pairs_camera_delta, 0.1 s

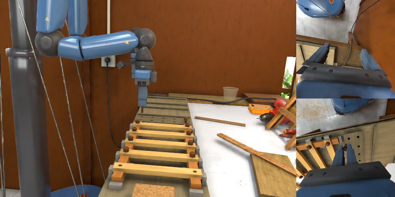R -20 14 924, -4 97 24, 10 -24 97, 13. L -72 -135 1445, -4 97 23, 9 -22 97, 94. Base. Camera 349, 4 -97 -24

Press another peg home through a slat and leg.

R: position x=+17 y=+8 z=-48 rotation rx=-0.2 ry=+0.0 rz=+0.2 grip=-13 | L: position x=+0 y=+0 z=+0 | base forward=+0 left=+0 turn_left=+0.0
